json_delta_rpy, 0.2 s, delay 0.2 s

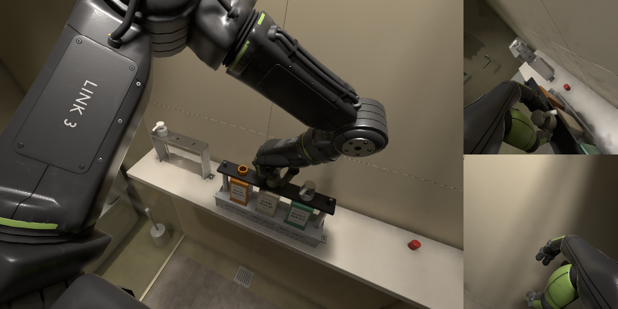R 436 -168 690, 26 5 -96, 95 16 26, 52, tips 15 13 124, 24 81 126, 6 80 125, -10 40 66, -21 39 59. L 416 75 170, -1 2 -100, -20 -98 -2, 23, tips 15 -27 124, 24 -66 125, 7 -64 126, -11 -43 56, -22 -42 51. Base. Head 25 44. Camera 97 33 536, 66 30 -69, 42 -91 0

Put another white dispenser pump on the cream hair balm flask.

{"right": {"position": {"x": -0.4, "y": 0.2, "z": 0.1}}, "left": {"position": {"x": 0.6, "y": 0.5, "z": -1.0}, "rotation": {"roll": -0.6, "pitch": 0.2, "yaw": -23.6}, "grip": 0.08}}
